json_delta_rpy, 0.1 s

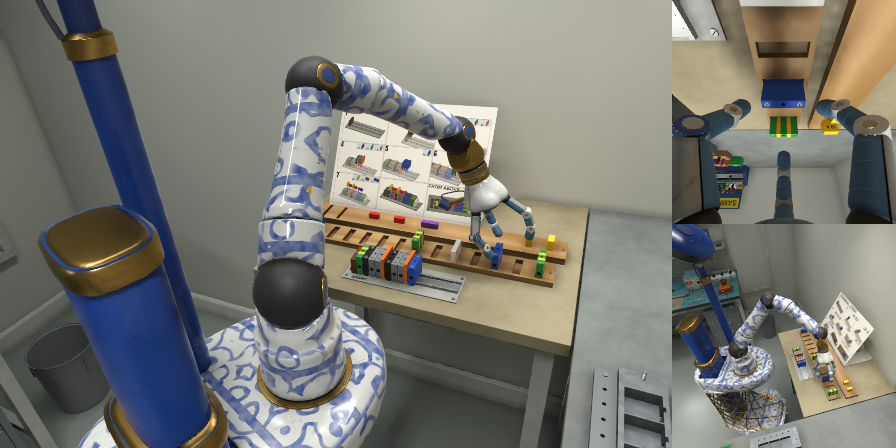R 571 -66 78, 15 -42 -90, 97 -13 23, 84, tips 0 -50 147, 43 25 147, -43 25 146. Base. Camera -259 -495 675, 56 65 -51, 72 -68 -9

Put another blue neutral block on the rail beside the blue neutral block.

{}
